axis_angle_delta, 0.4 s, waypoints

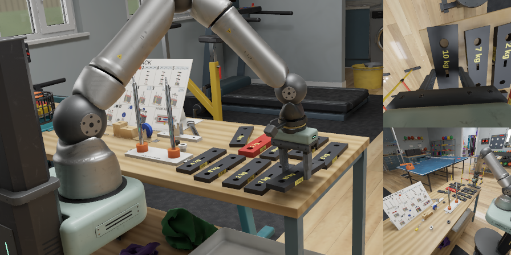R 452 -314 827, 7 -1 -100, 10 99 0, 55. Base. Camera -554 -801 1294, 74 61 -28, 61 -79 -9

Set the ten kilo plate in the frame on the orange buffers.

position: 0.3 4.3 15.5; rotation: 0.97 -0.16 -0.17 0.9; gripper: 4.5
